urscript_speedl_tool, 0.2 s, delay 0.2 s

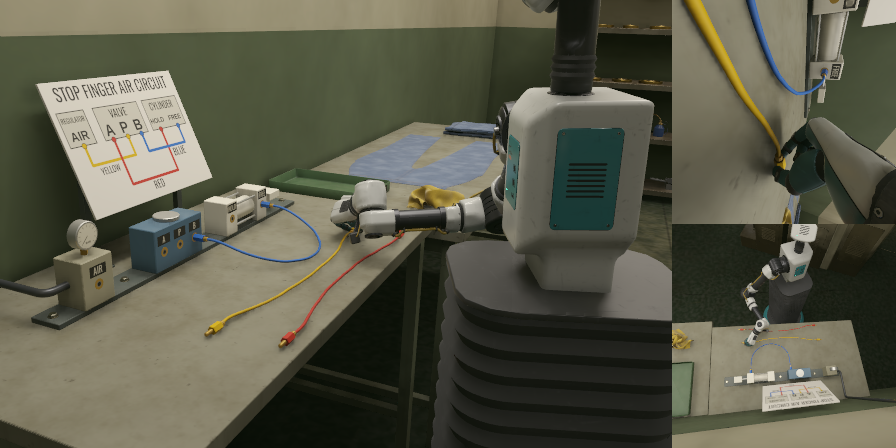R 62 545 1603, 35 65 67, -90 2 44, 4, tips 15 33 123, 16 60 125, 6 44 70, -10 40 62, -21 40 56. Base. Camera 557, 1 31 95, 100 -3 0

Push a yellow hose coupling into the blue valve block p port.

speedl(in_tool([-0.036, 0.040, -0.178, -0.31, 0.02, -0.30]), a=5)
rq_move(255)
set_thumb([-0.004, -0.017, 0.008])
set_index([-0.001, 0.024, 0.012])
set_middle([0.000, 0.000, -0.005])
set_ring([0.000, 0.002, -0.008])
set_little([-0.001, 0.003, -0.006])
set_base([0.000, 0.000, 0.00])
